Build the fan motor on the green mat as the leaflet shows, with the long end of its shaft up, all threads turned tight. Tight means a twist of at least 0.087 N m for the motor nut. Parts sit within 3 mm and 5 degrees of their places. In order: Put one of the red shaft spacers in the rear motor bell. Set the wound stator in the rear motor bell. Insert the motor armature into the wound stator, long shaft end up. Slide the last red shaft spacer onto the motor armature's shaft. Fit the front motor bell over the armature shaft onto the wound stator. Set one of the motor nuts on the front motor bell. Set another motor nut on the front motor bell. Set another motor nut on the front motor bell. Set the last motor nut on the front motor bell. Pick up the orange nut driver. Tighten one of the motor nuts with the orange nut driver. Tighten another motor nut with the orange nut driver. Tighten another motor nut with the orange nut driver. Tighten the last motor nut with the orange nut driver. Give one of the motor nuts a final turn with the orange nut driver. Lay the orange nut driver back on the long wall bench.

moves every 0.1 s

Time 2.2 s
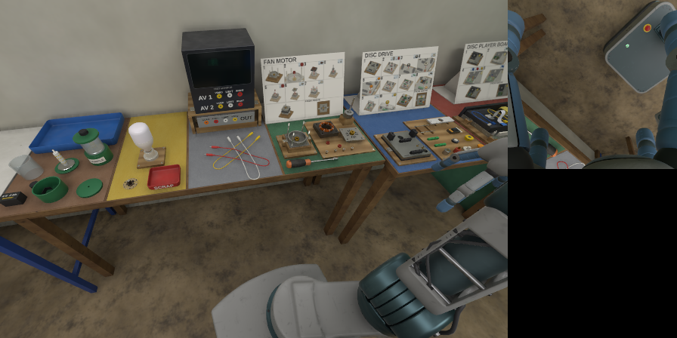C548 R627608326500600500407500465160t500407658i593500658m500593658r407500658e582552284

Rt500501500i499500500m500499500r501500500
R486500502500499500500t500512500i488500500m500488500r512500500
R464501506500498500500
R450502508500497500500t500511499i489500499m500489499r511500499
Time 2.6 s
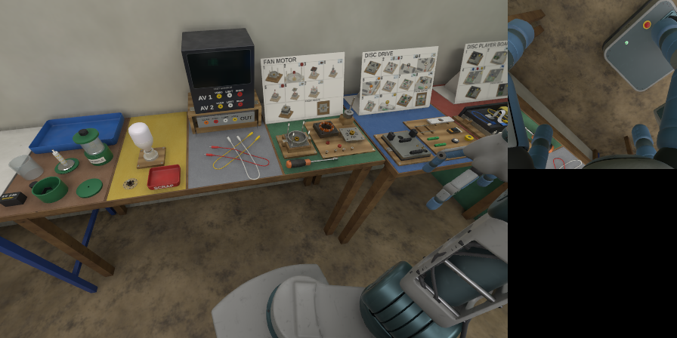C548 R618608328501600500407501463146t500418658i583500658m500583658r417500658e582552281

R449503508t500510499i490500499m500490499r510500499
R465503506500498501500t500511500i489500500m500489500r511500500
R485503502t500513500i488500500m500488500r512500500
R497503500t500513500i488500500m500488500r512500500
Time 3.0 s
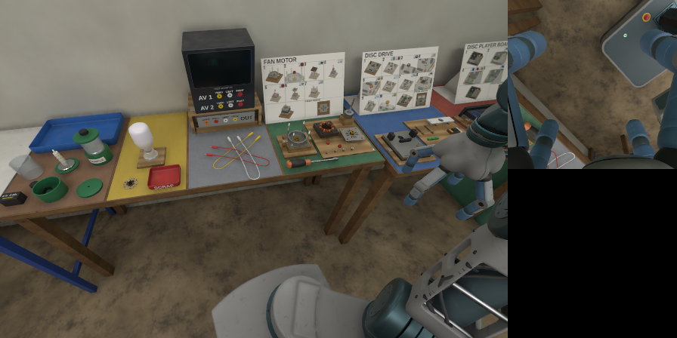C548 R606609330501600500408501461120t500432657i571500658m500571658r429500658e580553279

Rt500512500i488500500m500488500r512500500
Rt500512500i488500500m500488500r512500500
Rt500512500i488500500m500488500r512500500
Rt500512500i488500500m500488500r512500500
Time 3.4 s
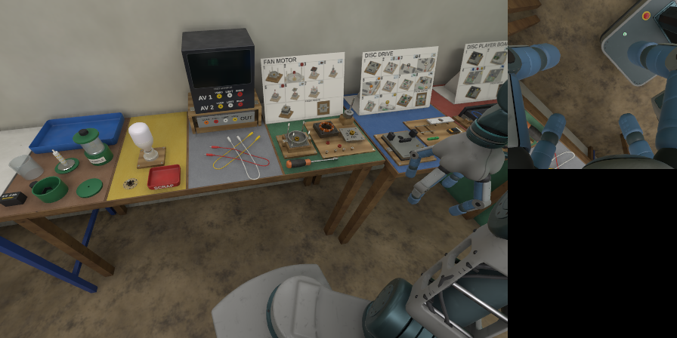C548 R606609330500600500408500461091t500447657i557500658m500557658r443500658e580553279

Rt500505500i489500500m500489500r511500500
Rt500504500i495500500m500495500r505500500
Rt500501500i499500500m500499500r501500500
R499500502t500509499i489500498m500489498r511500498
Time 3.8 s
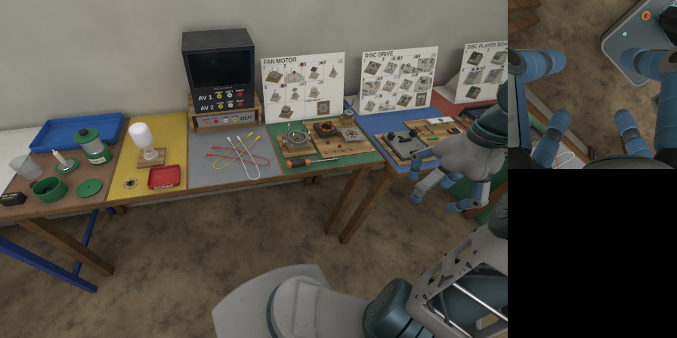C548 R606609330500600500408500461079t500452657i550500658m500550658r450500658e580553279

R495500507t500504499i492500499m500492499r508500499
R488500516500499501500t500510498i483500497m500483497r517500497
R479500527500498501500t500496501i504500501m500504501r496500501e495499513
R469501537500498501500t500495501e493500518
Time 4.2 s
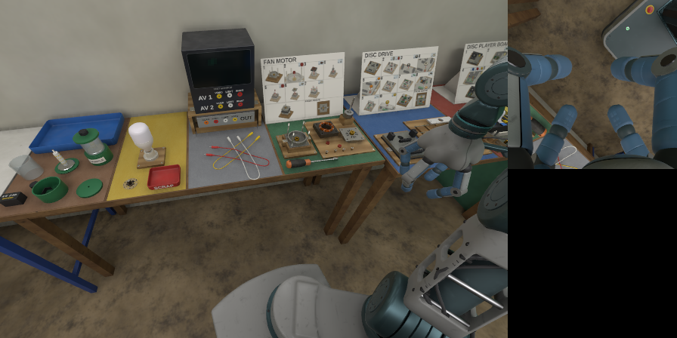C548 R599610339499600500409499459064t500457657i540500657m500540657r460500657e579553282

R459501543500498501500e491500524
R448501549500497501500e488500530
R437501551500496501500e484500533
R426501549500496501500e479500534
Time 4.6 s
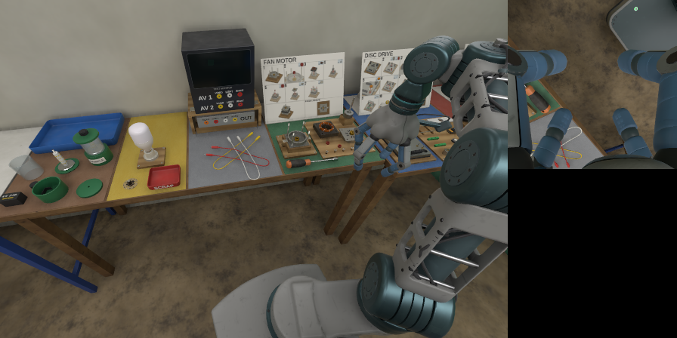C548 R576611360498600499411497455075t500453657i547500658m500547658r453500658e574553295

R417502544500495501500e475500533
R409502537500495500500e472500532
R403502527500495500500e468500530
R400502516501495500500e465499527
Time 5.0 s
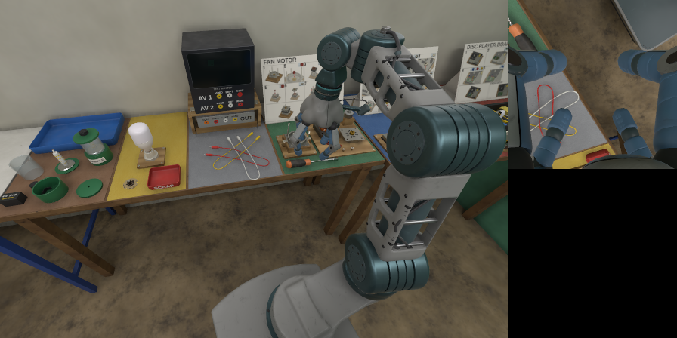C548 R537612374497600497414497449075t500453657i547500658m500547658r453500658e562552309

R401502506501495500500e464500522
R405502495501495500500e463499518
R410502486501496500500e463498514
R418502479501496500500e465499510
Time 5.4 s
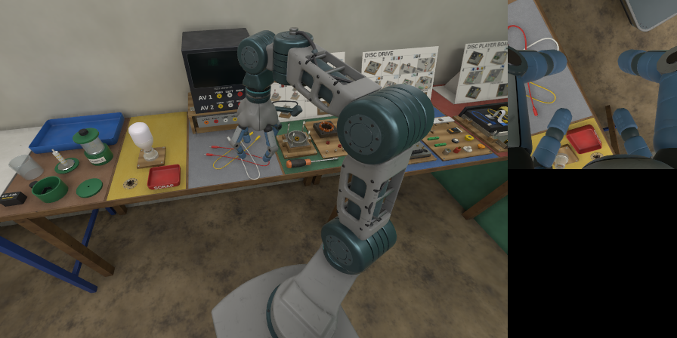C548 R497613372499600498418498443075t500453657i547500658m500547658r453500658e546552318

R428502474501496499500e468499506
R439503472501496499500
R450502472501496500500
R461502475501497500500
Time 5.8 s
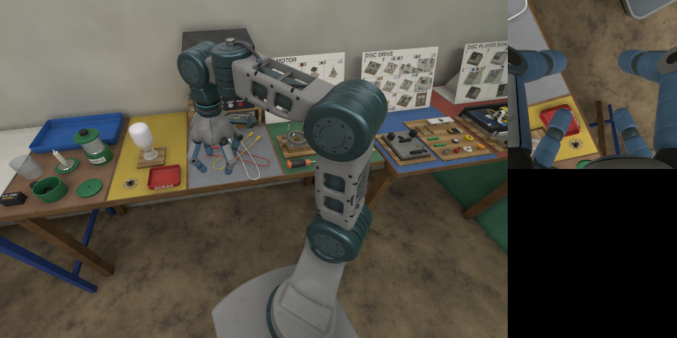C548 R473614360500600499421499439075t500453657i547500658m500547658r453500658e533552321

R471501479501498500500
R481501485
R490501492
hold
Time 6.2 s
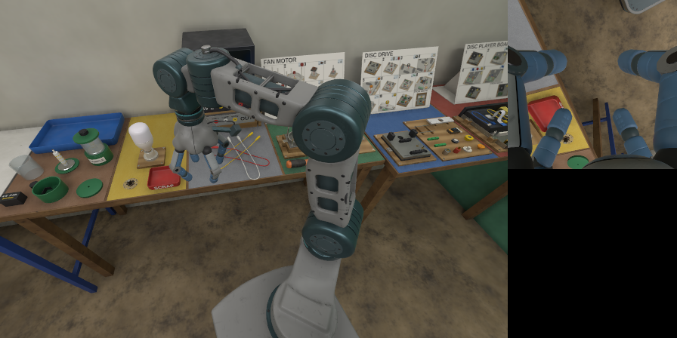C548 R465615355500600500421500438075t500453657i547500658m500547658r453500658e528552321

R500500500
hold
hold
R500499500
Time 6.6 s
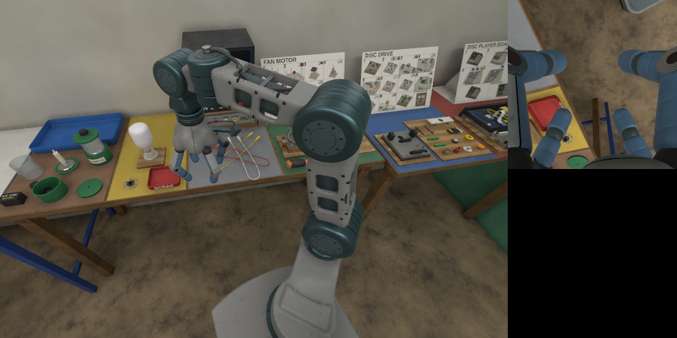C548 R465615355500600500422500438075t500453657i547500658m500547658r453500658e528552321

R500493500e500492499
R500485500e500484499
R500478500e500480499
R501476500e500480500
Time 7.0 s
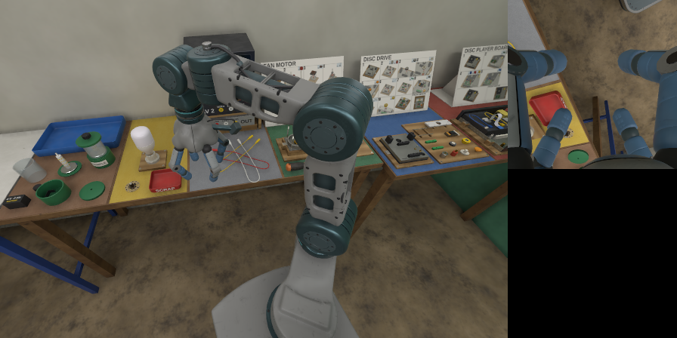C548 R465613355500600500421500438075t500453657i547500658m500547658r453500658e528552321

R500478500e500480500
R499480500e500480500
R500484500e500480500
R500492500e501486499
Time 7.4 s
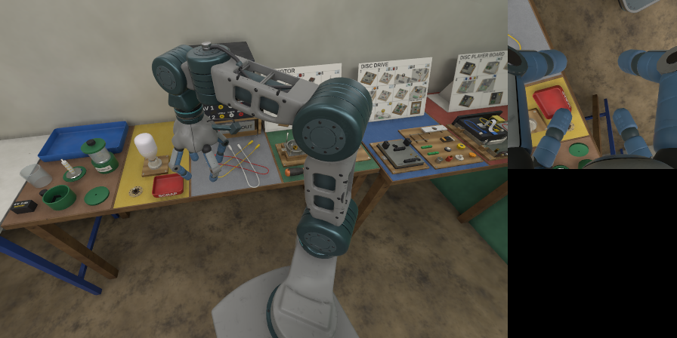C548 R465614355500600500422500438075t500453657i547500658m500547658r453500658e528552321

Re501493499
hold
hold
hold
B500500499
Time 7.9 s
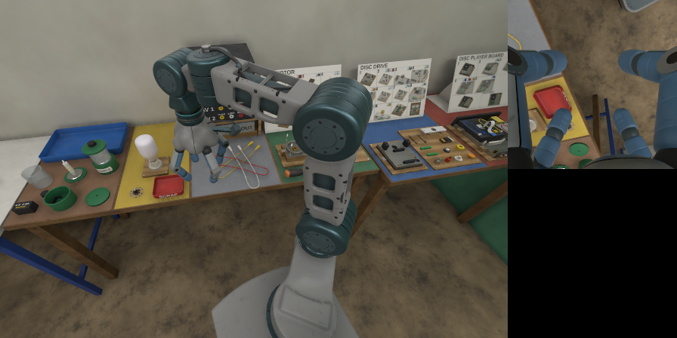C548 R465615355500600500422500438075t500453657i547500658m500547658r453500658e528551320

B500500494
B500500486
B500500478
R501500501 B500500471
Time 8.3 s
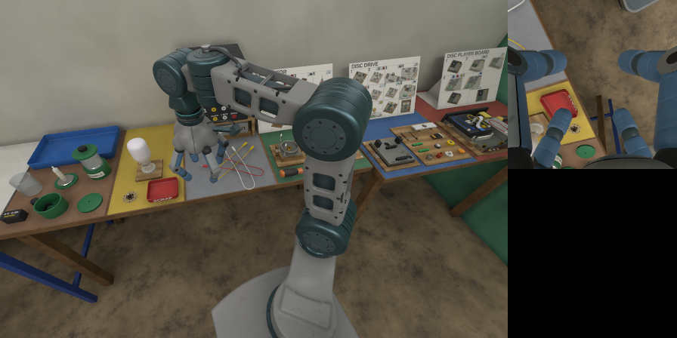C548 R465615355500600500422500438075t500453657i547500658m500547658r453500658e528551320

B500500464
B500500458
B500500452
B500500446
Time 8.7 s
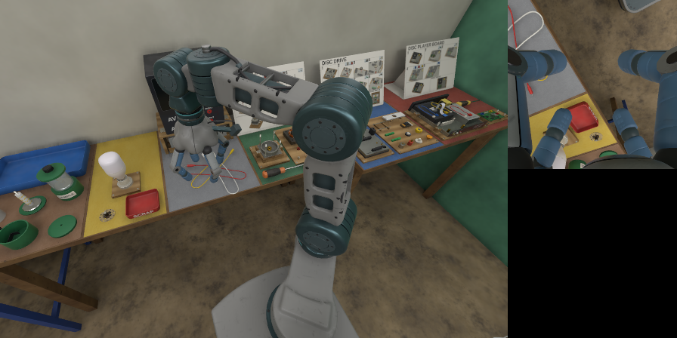C548 R465615355500600500422500438075t500453657i547500658m500547658r453500658e527551320

B500500441
R501500500 B500500436
B500500431
B500500427
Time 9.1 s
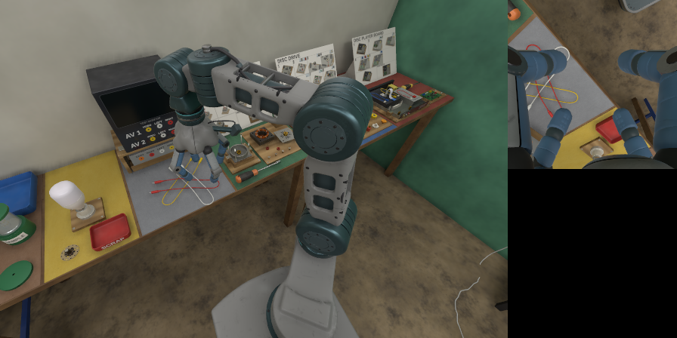C548 R466615355500600500422500438075t500453657i547500658m500547658r453500658e527551320

B500500424
B500500422
B500500420
B500500418
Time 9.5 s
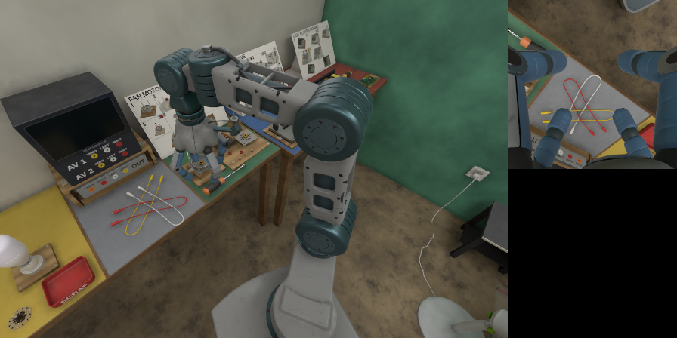C548 R466615355500600500422500438075t500453657i547500658m500547658r453500658e526551320

B500500417
B500500417
B500500418
B500500420
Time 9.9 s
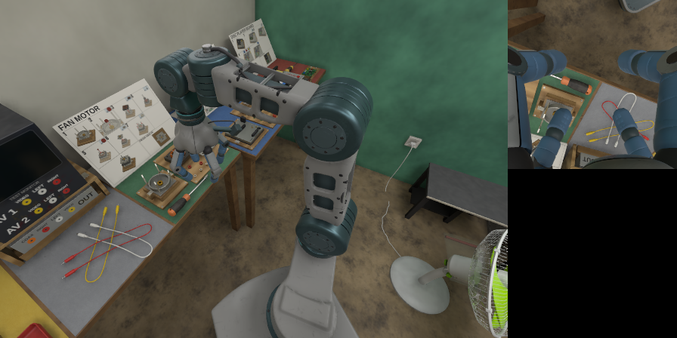C548 R466615355500600499422500438075t500453657i547500658m500547658r453500658e527551320

B500500422
R500499500 B500500425
B500500428
B500500432
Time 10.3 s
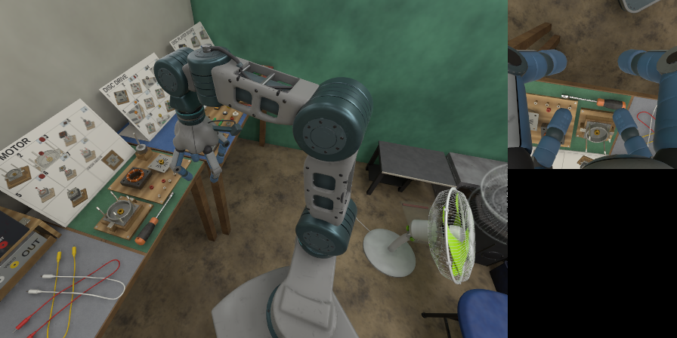C548 R466614355500600499422500438075t500453657i547500658m500547658r453500658e527551320

R500500500 B500500437
B500500443
B500500448
B500500454
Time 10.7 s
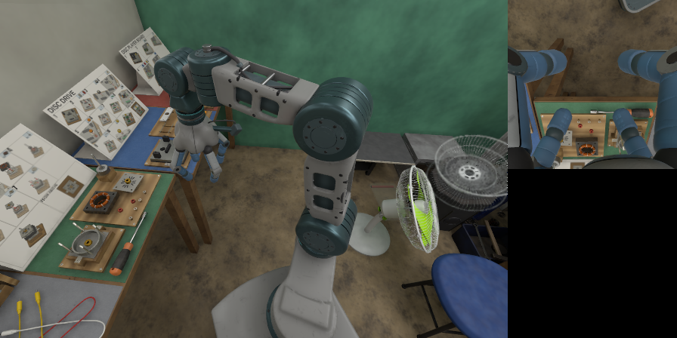C548 R466615356500600500422500438075t500453657i547500658m500547658r453500658e527551320

B500500460
R499500499 B500500467
B500500474
B500500481
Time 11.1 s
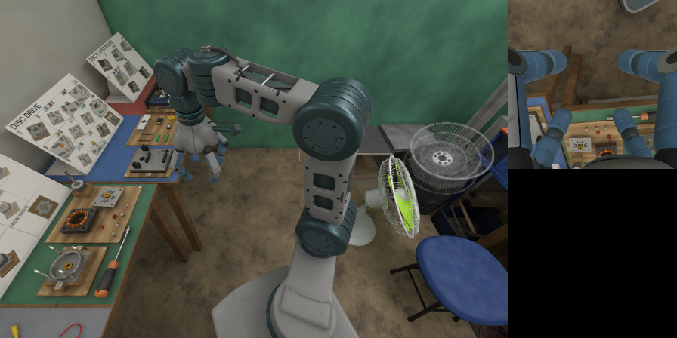C548 R465615355500600500422500438075t500453657i547500658m500547658r453500658e528551320

B500500488
hold
B503500505
B510500515
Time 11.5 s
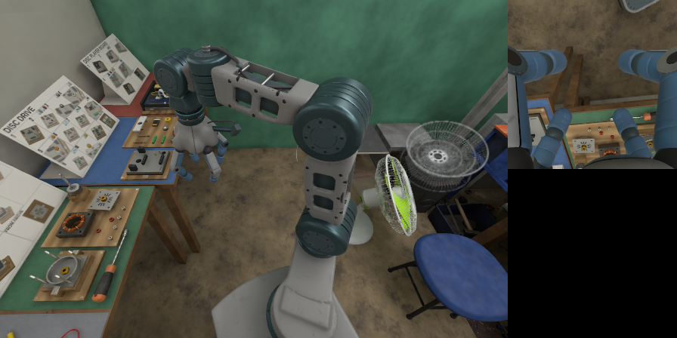C548 R465614355500600500422500438075t500453657i547500658m500547658r453500658e529551320

B517500527
R498501501500499500500 B523501537
B528501546
B534502552
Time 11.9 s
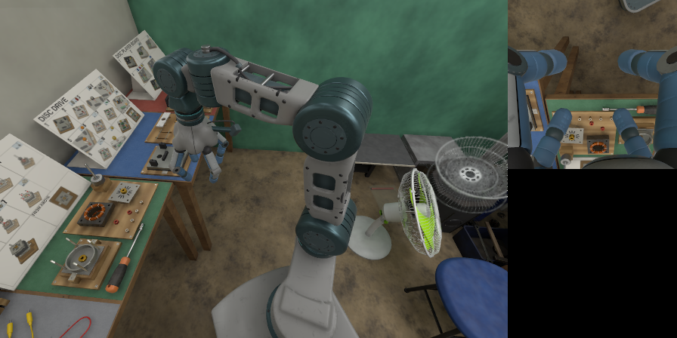C548 R465615355500600500422500437075t500453657i547500658m500547658r453500658e530551319

B539502559
R499500500 B543503566
B547503571
B549503574
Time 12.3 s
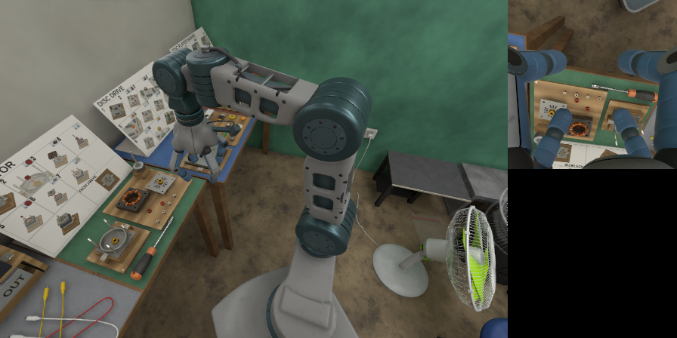C548 R465614355500600500422500437075t500453657i547500658m500547658r453500658e531551318

B550504576
B551504578
B551504576
B550504573
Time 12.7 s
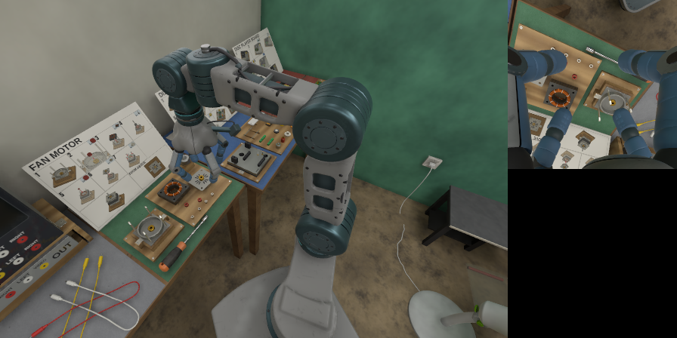C548 R465615355500600500422500437075t500453657i547500658m500547658r453500658e531551318

B547503571
B544503566
B541503561
R500500500 B536502554
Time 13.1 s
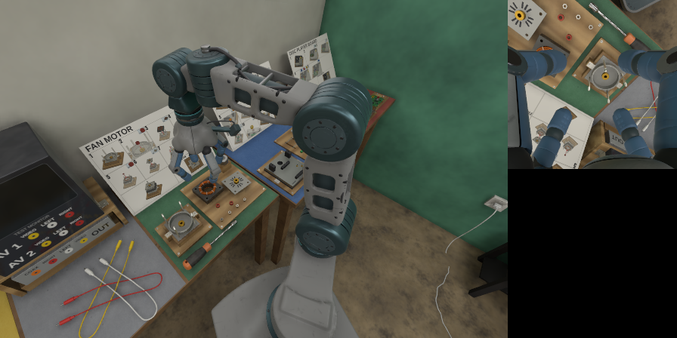C548 R465615355500600500422500437075t500453657i547500658m500547658r453500658e530551318

B530502545
B525501537
B519501528
R501500500 B512501518
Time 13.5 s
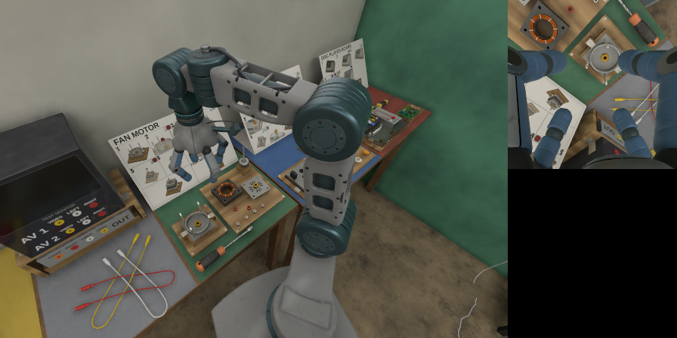C548 R465615355500600500422500437075t500453657i547500658m500547658r453500658e529551319

B505501509
R502499500
hold
hold
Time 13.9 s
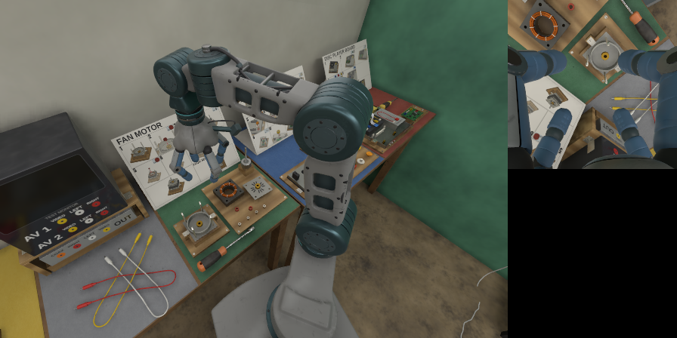C548 R465614355500600500422500437075t500453657i547500658m500547658r453500658e528551320

R499500500
hold
hold
hold
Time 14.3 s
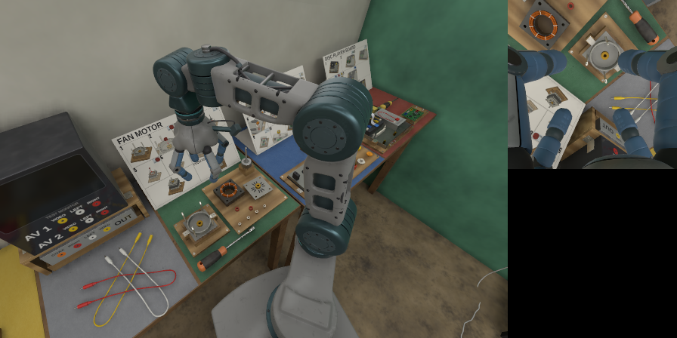C548 R465614355500600500422500437075t500453657i547500658m500547658r453500658e528551320

R511520505500506500500t500503500i496500500m500496500r504500500 B500500500
R522540509500512500500t500512500i488500500m500488500r512500500
R529548511500515500500i488500500m500488500r512500500
R528548512500516500500t500512500i487500500m500487500r513500500
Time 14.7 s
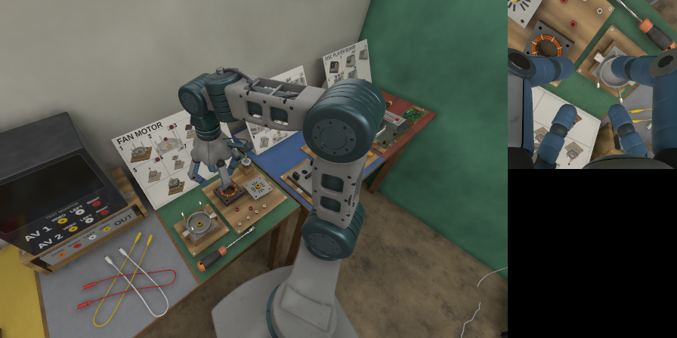C548 R474631359500600499412500452055t500463657i537500658m500537658r463500658e532551320

R527548512500515500500t500512500i487500500m500487500r513500500
R527548511501515500500t500512500i487500500m500487500r513500500
R528547511501515500500t500504500i497500499m500497499r503500499
R528547511501515500500t500507498i489500496m500489496r511500496
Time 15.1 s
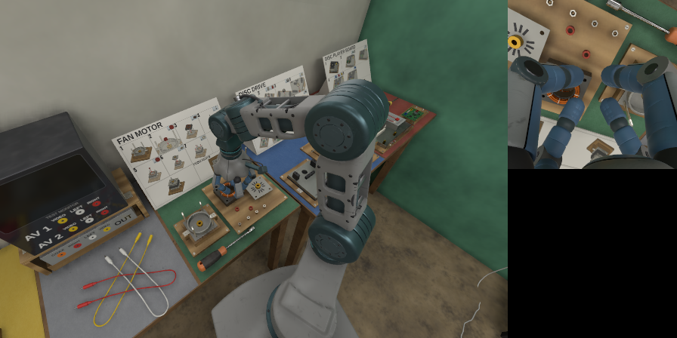C548 R486651364501600500404500472033t500474657i526500657m500526657r474500657e534552322

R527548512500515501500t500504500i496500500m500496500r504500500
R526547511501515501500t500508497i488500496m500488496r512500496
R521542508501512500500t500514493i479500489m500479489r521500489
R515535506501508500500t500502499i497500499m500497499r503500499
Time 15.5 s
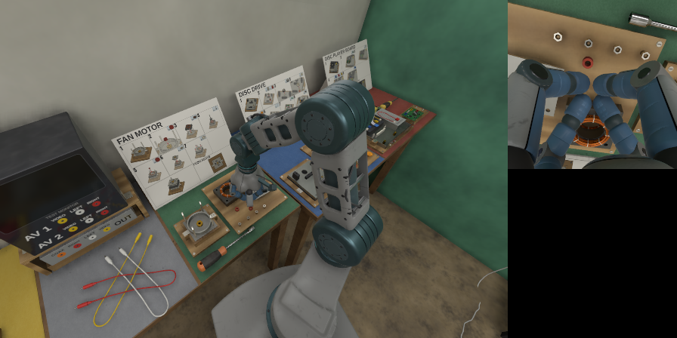C548 R495671368500600500400500491006t500486653i511500651m500511652r489500651e532556328

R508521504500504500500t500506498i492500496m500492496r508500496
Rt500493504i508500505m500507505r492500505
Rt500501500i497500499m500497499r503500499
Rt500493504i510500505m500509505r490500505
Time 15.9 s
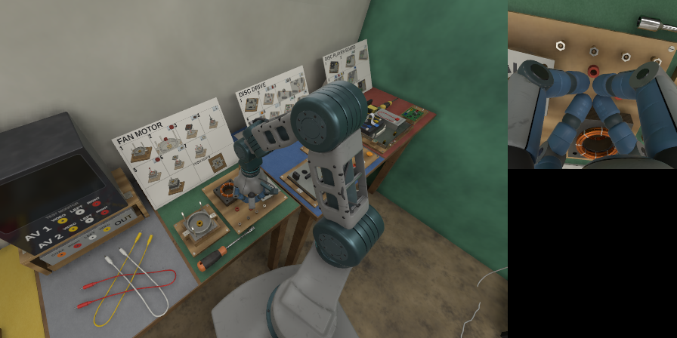C548 R497674368500600500400500493011t500483655i513500654m500513654r487500654e530557331

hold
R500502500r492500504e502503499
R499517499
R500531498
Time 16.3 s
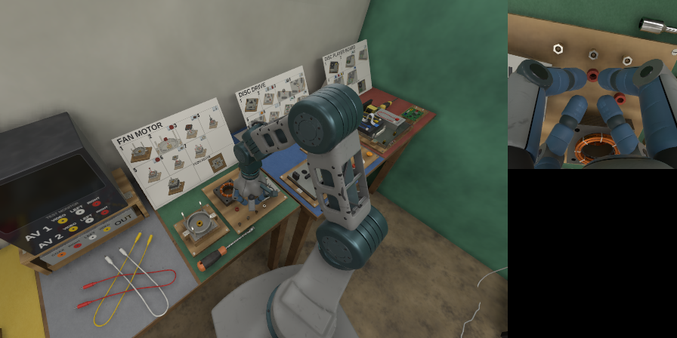C548 R496679368500600500400500493023t500479658i521500657m500521658r479500657e529559332

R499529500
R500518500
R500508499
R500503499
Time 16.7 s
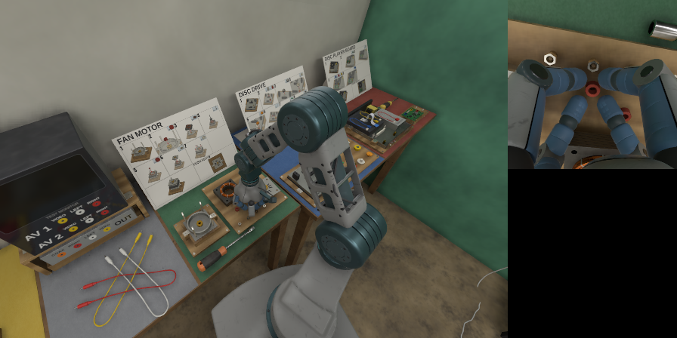C548 R497685368500600500400500493023t500479658i522500657m500521657r479500657e525563336

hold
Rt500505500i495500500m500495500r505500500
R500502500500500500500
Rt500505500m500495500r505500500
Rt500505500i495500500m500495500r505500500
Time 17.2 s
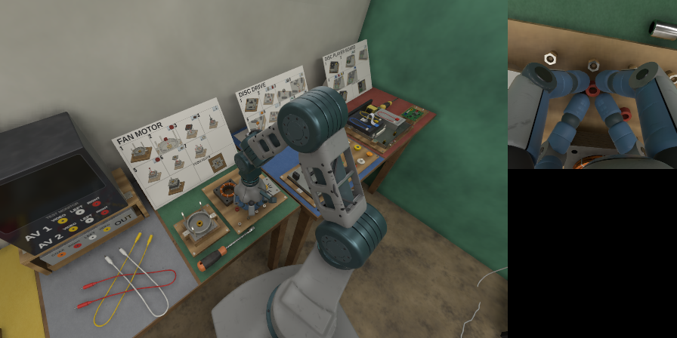C548 R497685368500600500400500493015t500483658i517500657m500517657r483500658e525562336

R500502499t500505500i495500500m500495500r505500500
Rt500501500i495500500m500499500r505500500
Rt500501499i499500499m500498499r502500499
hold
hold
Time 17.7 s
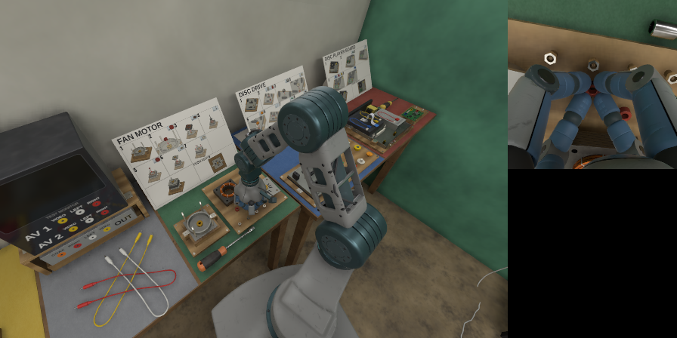C548 R497685368500600500400500493012t500485658i516500658m500515658r485500658e526562336

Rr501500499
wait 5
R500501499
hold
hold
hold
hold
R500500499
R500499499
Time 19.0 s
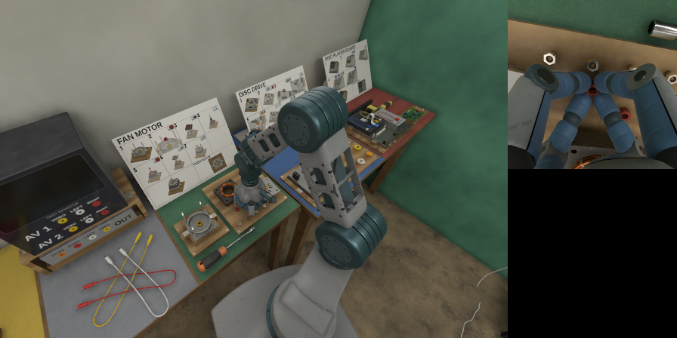C548 R497685368500600500400500493012t500485658i516500657m500515658r485500658e526562336

R500496500
R500493500
R500493500
hold
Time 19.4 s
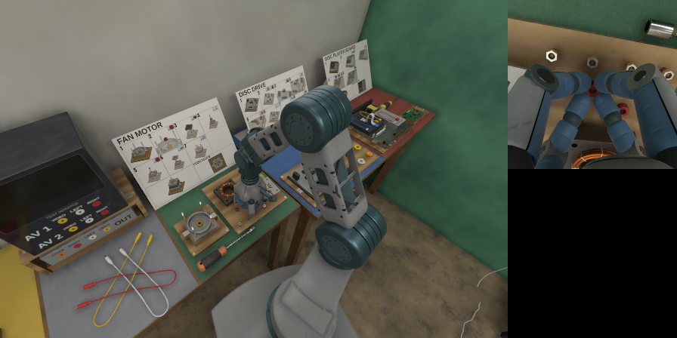C548 R497683368500600500400500493012t500485658i516500657m500516658r485500658e527561335

R500499500
hold
hold
R500489500500497500500
R498477499500493500500
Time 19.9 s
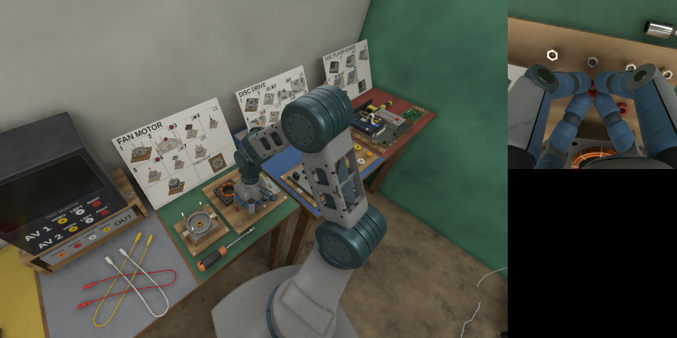C548 R497681368500600500400500492012t500485658i516500657m500516658r485500658e528560334

R488470494500489500500
R475468489500487500500
R464471484500485500500
R457475481500485500500
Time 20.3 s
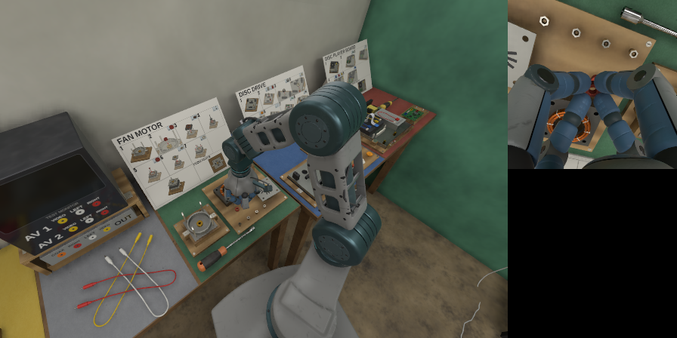C548 R487668364500600500404500473012t500485658i516500657m500516658r485500658e528556327

R454477480499485499500
R454478479499485499500
R454483479500485500500
R454489478500485500500
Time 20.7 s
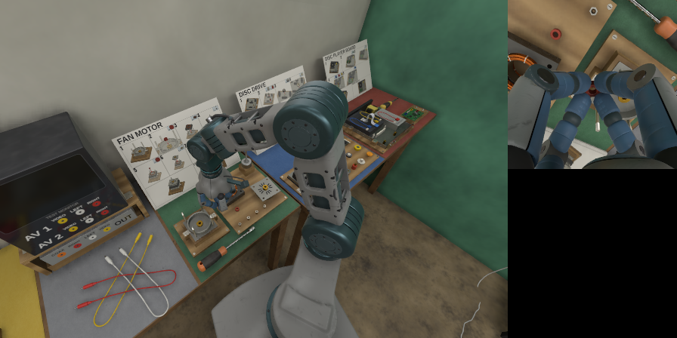C548 R468659355500600500412500453012t500485658i516500657m500516658r485500658e520555325

R456501480500485500500
R461512483500487500500
R477515490499492501500e478510504
R491513496e490508503
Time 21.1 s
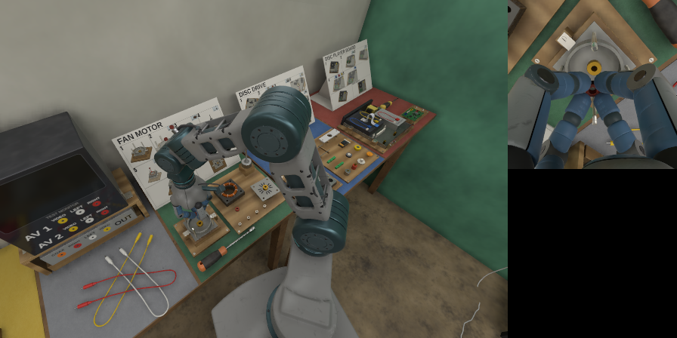C548 R452662348501600500422501438012t500485658i516500657m500516658r485500658e509558326

R500508499500500501500e498505501
hold
hold
hold
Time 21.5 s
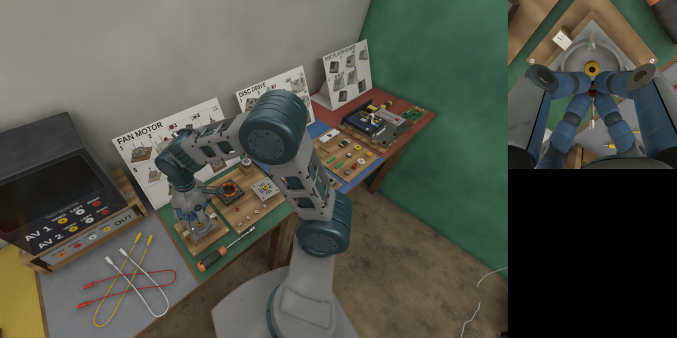C548 R452664348500600500422500438012t500485658i516500657m500516658r485500658e508559326

R500510501
R500520500
R500524500
R500522500
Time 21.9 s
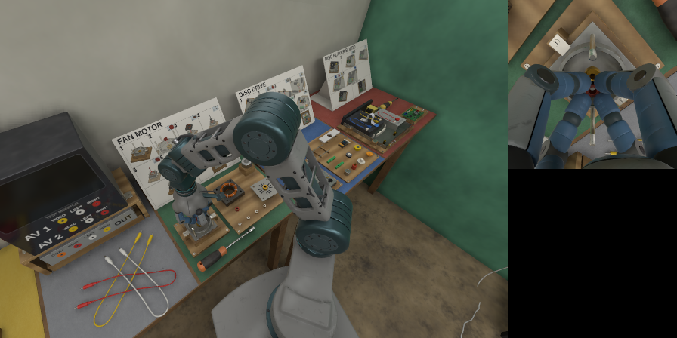C548 R452671348500600500422500438012t500485658i516500657m500516658r485500658e505561327

R500515500
R500508500
R500503500
R500501500
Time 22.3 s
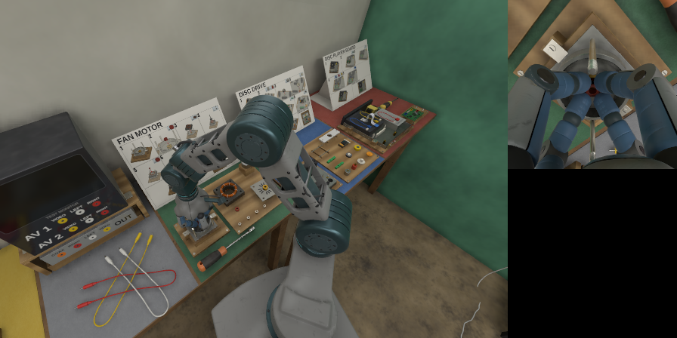C548 R452675348500600500422500438012t500485658i516500657m500516658r485500658e502563328

hold
hold
Rt500501500m500499500r501500500
Rt500501500i499500500m500501500r499500500
Rt500498500i502500500m500502500r498500500
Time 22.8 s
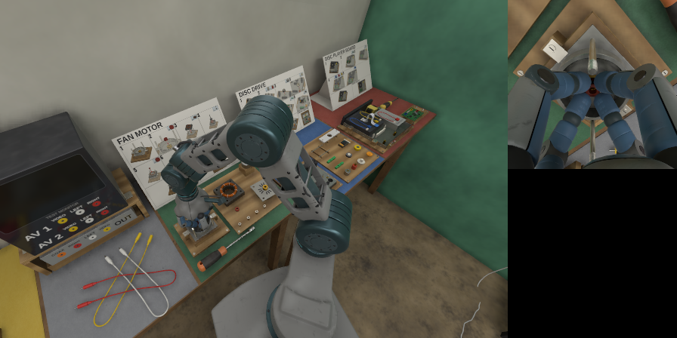C548 R452675348500600500422500438012t500484658i516500658m500516658r484500658e502563328

Rt500495500i505500500m500504500r496500500
Rt500493500i506500500m500506500r494500500
Rt500495500i504500500m500504500
Rt500498500r497500500
